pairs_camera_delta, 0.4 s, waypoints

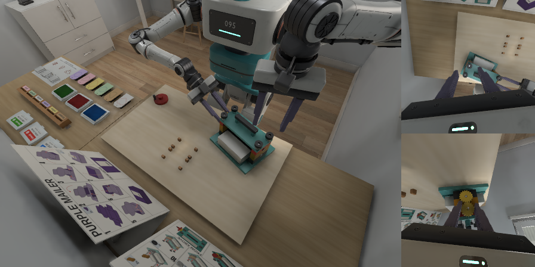R 98 -69 763, 64 76 10, 75 -65 10, 38. L 184 -29 493, 5 59 81, -94 -25 24, 60. Base. Camera 681, -5 -59 -81

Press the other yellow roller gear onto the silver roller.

R: position x=-3 y=-2 z=+2 rotation rx=-0.5 ry=+0.3 rz=-0.2 grip=-10 | L: position x=-2 y=-1 z=+0 | base forward=+0 left=+0 turn_left=+0.0
